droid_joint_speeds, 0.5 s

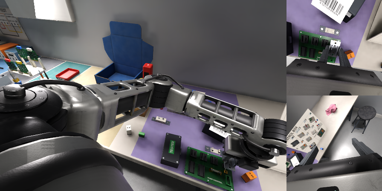R joints 16 104 26 122 -90 93 54, 377 -404 1278, 62 -25 -74, -37 -93 0, 110. L joints 68 12 -86 87 -123 91 102, 457 13 888, 18 10 -98, 46 -89 0, 30. Torso joints 461. Base. Head 48 40. Camera 97 63 1344, 51 57 -64, 75 -67 0

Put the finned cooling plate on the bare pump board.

[0.00, 0.00, 0.00, 0.00, 0.00, 0.00, 0.00, 0.00, -0.09, -0.02, -0.06, -0.09, -0.08, -0.11, -0.01, 1.00, 0.000, 0.000, 0.000, 0.000, 0.00, 0.00]
